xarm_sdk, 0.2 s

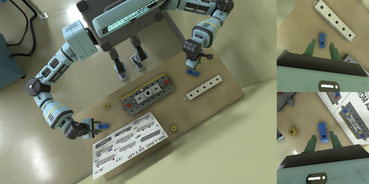R 476 -431 51, 18 38 -91, 90 -44 0, 46. L 473 260 119, 38 20 -90, 47 -88 0, 46. Base. Camera 558 -179 1199, -12 6 -99, 52 86 -2
right.set_servo_cartesian([476.3, -431.1, 50.5, -179.8, -24.9, 63.6])
right.set_gripper_position(352)
left.set_servo_cartesian([472.7, 260.4, 118.8, 180.0, -25.5, 28.3])
left.set_gripper_position(353)
base.move(0.0, 0.0, 0.0)

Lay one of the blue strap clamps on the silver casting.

right.set_servo_cartesian([476.3, -431.2, 50.1, -179.8, -24.9, 63.6])
left.set_servo_cartesian([472.7, 282.2, 114.8, 180.0, -25.5, 36.3])
base.move(0.0, 0.1, 0.0)
